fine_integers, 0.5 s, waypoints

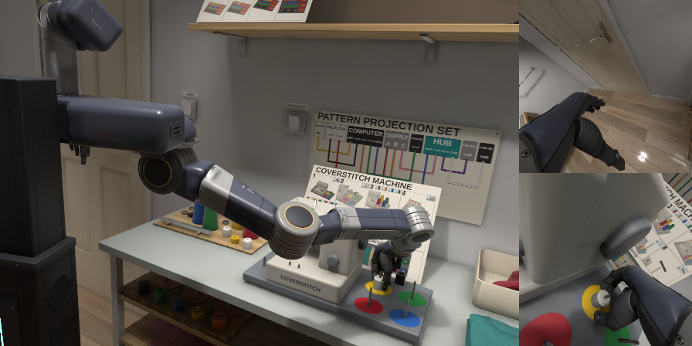R 298 -724 55, 0 0 -100, 98 18 0, 41, tips 15 19 124, 24 74 125, 6 75 125, -10 40 66, -21 39 60. L 488 270 251, 0 0 -100, -86 -50 0, 96, tips 15 12 123, 21 -106 124, 4 -106 125, -13 -107 122, -28 -104 102. Base. Camera -698 -545 579, 95 16 -25, 19 -98 6
29820,-72390,5476,-20107,-24123,9,4063,1456,1883,12426,2390,7426,12545,640,7466,12513,-987,4018,6598,-2118,3884,5950,48837,26971,25126,-27223,15670,-6,9600,1505,1197,12309,2111,-10564,12424,395,-10617,12530,-1256,-10692,12153,-2815,-10437,10222,0,0,0

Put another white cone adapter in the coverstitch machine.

32954,-72816,10476,-20104,-24129,8,3990,1476,1933,12429,2383,7516,12542,637,7473,12509,-995,4010,6552,-2085,3885,5947,48823,27035,25117,-27189,15652,27,9600,1504,1197,12309,2112,-10564,12424,395,-10617,12531,-1257,-10692,12153,-2816,-10436,10223,18,-5,0
